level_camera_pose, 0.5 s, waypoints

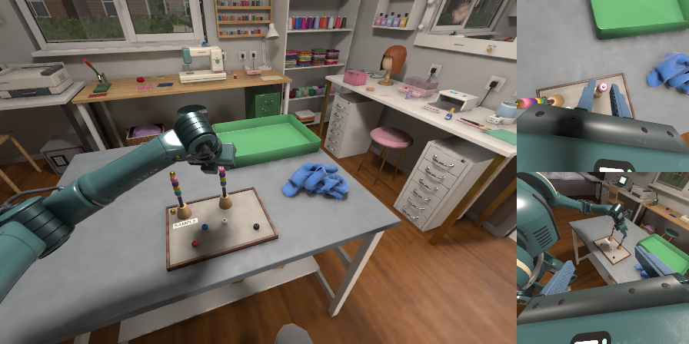R 290 90 141, -86 38 33, 19 -37 91, 110. L -107 351 489, 5 80 60, 100 0 -8, 27. Base. Camera 523, 0 61 80, 100 0 0
R573522285414538533519463591110 L473588372505580560600500492027 B500500500

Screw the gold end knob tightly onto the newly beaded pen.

L464576367527580553590498456023
